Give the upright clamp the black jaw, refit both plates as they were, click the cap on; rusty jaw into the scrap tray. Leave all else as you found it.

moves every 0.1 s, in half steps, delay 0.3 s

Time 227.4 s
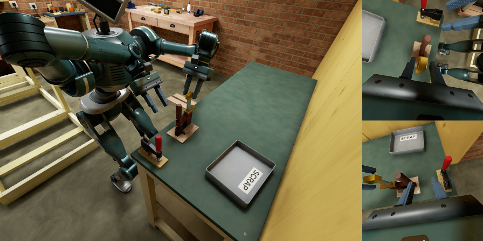C541 R486595375553574457437500422045e422527337 L512595394473590466421500562036e532578480

L500500500500500500464
hold
hold
hold
hold
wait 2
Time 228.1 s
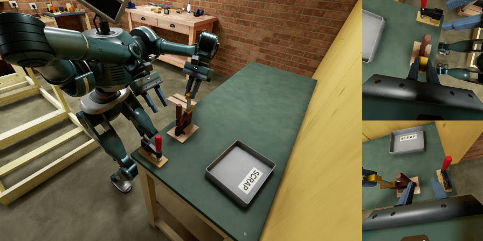C541 R486595375553574457437500422045e422527337 L512595394473590466422500562017e532579480

hold
L501486498
L501472498
L500458500
L502464501
L508464508
L515466517
L535484541
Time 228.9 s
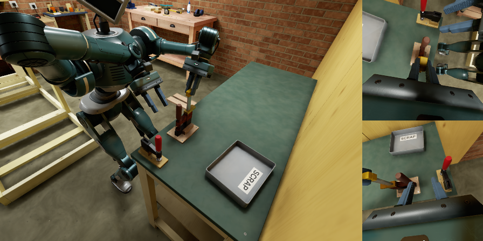C541 R485595375553574457437500422045e422527337 L512590394473590466422500562016e532576479

L554508562
L563532572
L559550566
L541574548
L525592528
